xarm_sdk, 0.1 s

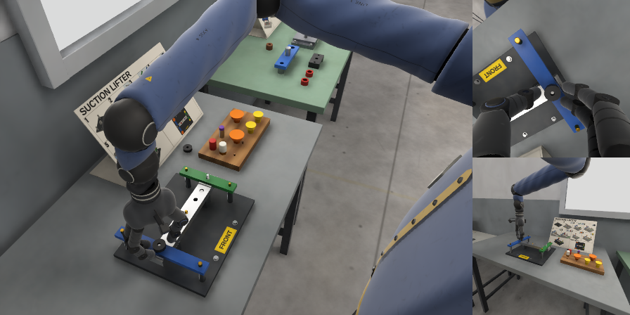R 610 208 108, -1 1 -100, 38 93 0, 37, tips 0 -30 177, 15 29 178, -15 29 178. Base. Camera 180 466 856, 43 -56 -71, -79 -61 0
arm.set_servo_cartesian([610.4, 208.2, 108.4, 179.8, -0.7, 157.7])
arm.set_gripper_position(204)
arm.move_thumb(0.0, -30.3, 176.5)
arm.move_index(15.2, 29.1, 178.2)
arm.move_middle(-15.2, 28.5, 177.8)
base.move(0.0, 0.0, 0.0)

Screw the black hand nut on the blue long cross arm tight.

arm.set_servo_cartesian([611.3, 207.6, 108.4, 179.7, -0.8, 181.8])
arm.set_gripper_position(206)
arm.move_thumb(0.0, -30.1, 176.5)
arm.move_index(15.2, 29.6, 178.1)
arm.move_middle(-15.2, 28.7, 177.8)
